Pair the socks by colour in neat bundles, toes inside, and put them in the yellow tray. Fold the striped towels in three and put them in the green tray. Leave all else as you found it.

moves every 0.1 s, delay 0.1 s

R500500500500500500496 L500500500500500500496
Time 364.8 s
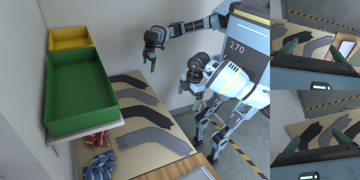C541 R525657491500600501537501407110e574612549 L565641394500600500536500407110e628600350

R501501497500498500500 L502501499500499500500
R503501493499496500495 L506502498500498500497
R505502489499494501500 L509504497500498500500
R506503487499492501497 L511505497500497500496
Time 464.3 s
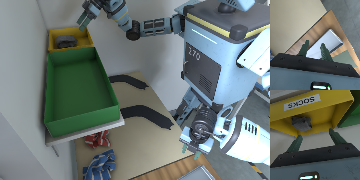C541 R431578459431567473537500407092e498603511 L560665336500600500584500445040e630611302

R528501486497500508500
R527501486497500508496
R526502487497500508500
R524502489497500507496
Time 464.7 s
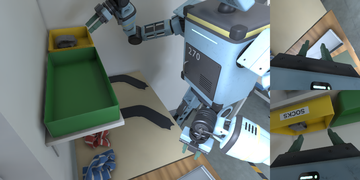C541 R444578453423556470537500407084e502610512 L560665336500600500584500445040e630611302

R519502490497500507500
R516503492498501506500
R513507494499502502500
R512511495500503499495
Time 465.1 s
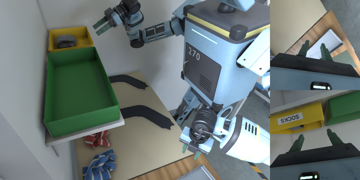C541 R453579449418547468536500407080e504615512 L560665336500600500584500445040e630611302

R511516495501504498500
R511521496501504498497 L500500501
R510526497501504498500 L500500503
R509530497500504498497 L499500505501500500500
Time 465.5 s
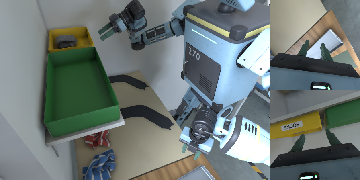C541 R458587447418550473531500405072e506620511 L560665336500600500584500445040e630611303

R509532497500503498500 L497500510502499499500
R508534497501503498497 L496501515502498499500
R507536497501503498500 L496502519502498499500
R507536498500503498497 L495501523502498499500
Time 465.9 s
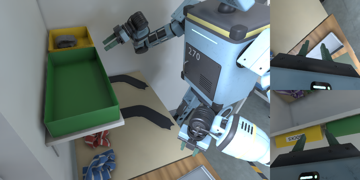C541 R462602446418552478526500403066e512628513 L559665341501600502585501447040e626615304

R506534499500504499500 L493501527503497498500
R504533499501504498500e513513506 L492502530503496498500
R503531500501504498500e511510504 L492503532504496498500
R502529501500505498496e510510502 L492503534504496498500
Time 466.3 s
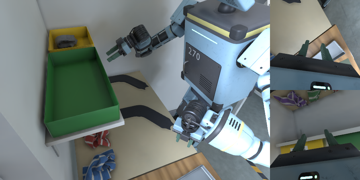C541 R464617446418555483520500402063e518635515 L555666354503600507587501451040e617623309

R501527501499506496500 L492503537504496498500e475515515
R500524502497506496500 L491502538504496498500e473508512
R500523503495506495500 L490502538505496498500e474509514
R499525504494507494496 L490504539505495498500e476515519
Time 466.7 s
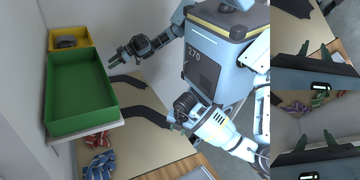C541 R464628446420559488511496401059e523639515 L551667370506599514590501457040e605629315

R499523505494507494500 L490503539505495498500e478516522
R499523506493508494500 L490503538505496498500e478511521
R498522507493509494500 L490503537504496498500e479508520
R498522508493510493496 L491503536504496498500e481510521
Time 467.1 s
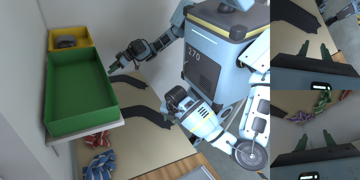C541 R464639449425565492499486401055e528643515 L546668387508597521593501463040e595634324

R498522508492510492500 L491503534504496498500
R498522508492510492500 L492504531504496498500
R498520508492510493500 L492503530505496499500
R498520509492510493496 L491504531505496499500
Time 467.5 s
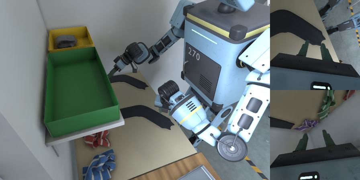C541 R463648452432573495481476405051e532647514 L542670402509596528595500469040e589639334

R498519509492510493500 L491504532505496499500
R498519509492510492500 L490505533505496499500
R498517508493509493500 L490506534505496499500
R498517508493509493500 L489506535505496500500
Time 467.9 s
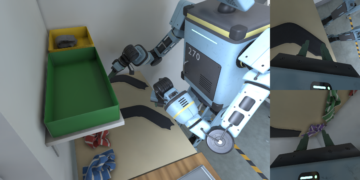C541 R462657456440580496464468413047e536650512 L537672416509593536597500475040e584643344

R497517509496511493500 L489506536505495500500
R496516511500513494497 L489507536505495499500
R495516511501514494500 L489507535506496499500e492504523
R495517512501514493500 L489507534506496499500
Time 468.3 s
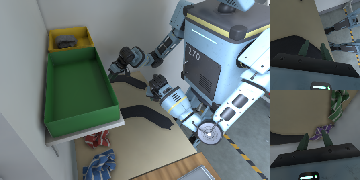C541 R460664461448585502446469422044e537651508 L532675432508590543598501481040e580645356

R494517513502514493500e493497491 L489506532505495499500
R493517513502515493500e492496491 L490506531505495500500
R493516513501515493500 L491506530505496500500
R494516512501514493497 L492506528504497499500
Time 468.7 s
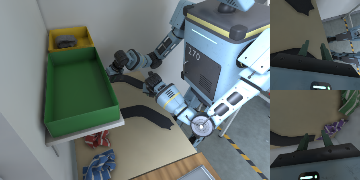C541 R457672466460590515426478436044e534650504 L527678446505586551599501488040e578647366

R494513511501513494497 L492504524504497499500
R494512510501512494500 L493505521503497500500
R494510508501510495500 L494504518503497500500
R495508507501508496500 L496503515
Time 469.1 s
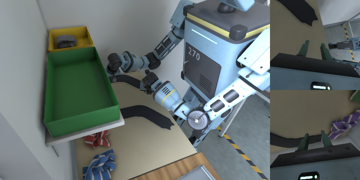C541 R454678471472593523414486452041e530648499 L523680457504583555600500492040e577647374

R497506505500506497500 L497502510502499500500
R498504503500504498500 L498501506
hold
hold
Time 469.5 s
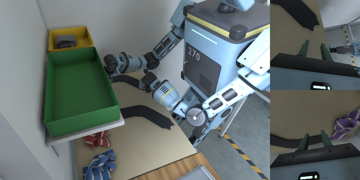C541 R452680473478594526409490459041e528647497 L522681461504582557600500494040e576647376

hold
hold
B500495500
B500487500
B500479500
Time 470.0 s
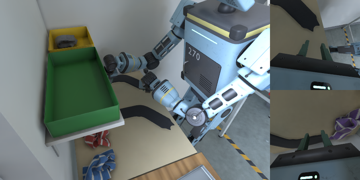C541 R452680474478594526410490459041e528647500 L522681461503582558600500494040e576647378

L499501503 B500474500
B500472500
B500474500
B500479500
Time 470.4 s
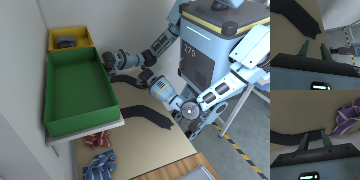C541 R447680485478594526410490459041e523647510 L517681473503582557600500494040e571647389

B500487500
hold
hold
hold
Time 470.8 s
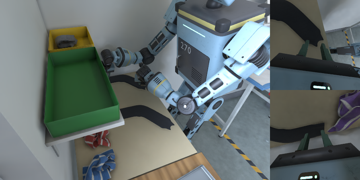C541 R446680490478594526410490459041e522647514 L515681477503582557600500494040e570647392

hold
hold
hold
hold
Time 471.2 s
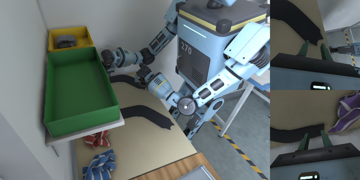C541 R446680489478594526410490459041e522647513 L516681477503582557600500494040e570647392

hold
Le497498497
Le493494492
Le490492489
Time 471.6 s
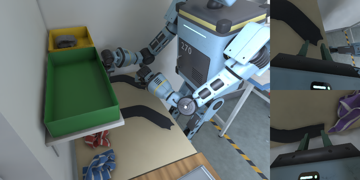C541 R446680489478594526410490459041e522647513 L516681477503582557600500494040e569646391

R499501501 L500501501e491493492
R497505504501501499500 L500504504e495496500
R495506507501501498500 L498505508e497498506
R493509508501501497500 L498506511
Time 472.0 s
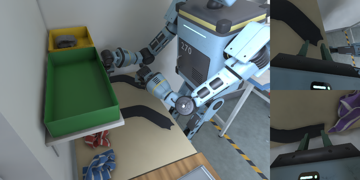C541 R445681490479594527409491459041e521646513 L515682478503582557600500494040e566644390

R492511509502502497500 L498508513
R491510509502502497500 L498508513
R493511509501501497500 L498509513
R493511509501501498500 L498509512
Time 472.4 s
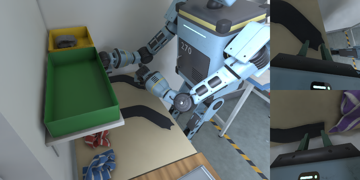C541 R441686494484594530408497461041e518643512 L514685484503582557600500494040e565643395

R494511508501501498500 L499508511
R494509506501501499500 L499507509500499500500
R496508504501501499500 L499507507
R497508502 L499507504e497497503
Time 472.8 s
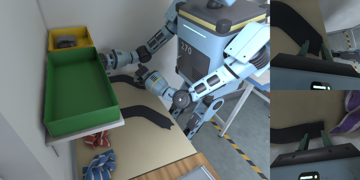C541 R438690498487594532407500463041e515641512 L514689488503582557600500495040e565643400

R498507501 L500507503e495496500
R498506501 L500506503e496496500
R499506501 L501506503e496497500
R499504501 L499504501e496497499
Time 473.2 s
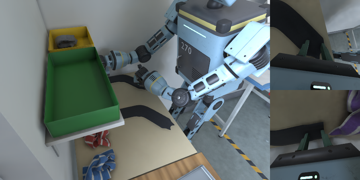C541 R438694498488594532407500463040e515641511 L514692490503582557600500495040e563641400

R500504501 L500503501e496497499
hold
hold
L500502500
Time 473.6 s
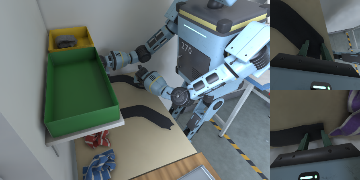C541 R437694498487594532407500463040e515641511 L514693490503582557600500495040e562641399

L499503500
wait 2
R501504501 L499503500
R502504501500500500493 L498503500500500499494
R503504502 L497503500
R503504502500500499492 L497503500499500500490e495496500
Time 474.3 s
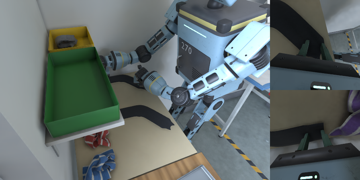C541 R438694498487594532407499463034e516641512 L513693490503581558600500495034e562640400

R503504502 L497503499
R503504502500500499495 L497503499499500500497
R504504502 L497503500
R504504502500500500495 L497503500500500499494e495496500
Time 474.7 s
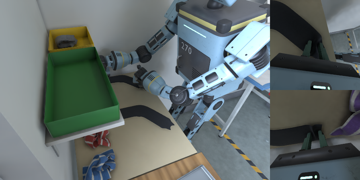C541 R439694499487594532407500463024e516642512 L512693490503582558600501495025e561639400

R504504502 L497503499
R503504502500500499495 L497503499499500500495
R503504502 L497503499
R503504502500500499496 L497503500499500500496e496495501
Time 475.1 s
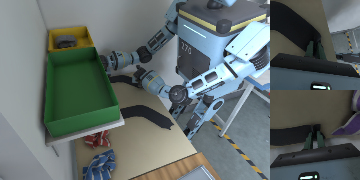C541 R440694499487594532407499463014e517643513 L511693490503582558600500494014e559638400

R504504503 L497503500
R504504503500500499497 L497503499499500499497
R504504502 L497503499
R503504502 L497503499500500500503e496496500
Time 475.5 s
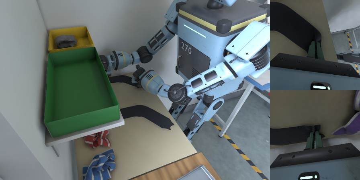C541 R441694500487594532407499463006e518644514 L510693490504582558600500494004e558636400

hold
hold
hold
R501504501500500499495 L499503499499500500495
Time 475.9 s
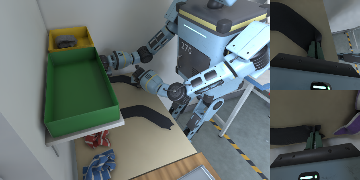C541 R441694500487594532407499463006e518644514 L509693490503581558600500494005e557635400

hold
hold
hold
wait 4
R502502500 L501502498
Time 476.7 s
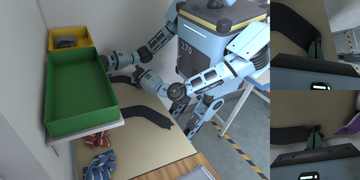C541 R441694500487594532407500463003e518644514 L509693490503582558600500494003e557635400

R502499499 L502501495
R502496497 L503499493
R502493495 L504496491
R502491494 L505494490
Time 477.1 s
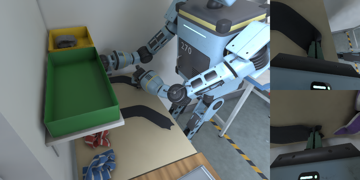C541 R442692499488594531407500463003e518644513 L511692488503582557600500494003e557636396

R503491494 L505494489
R503492494 L505494489
R503492493 L506494488
R504491491 L507493487
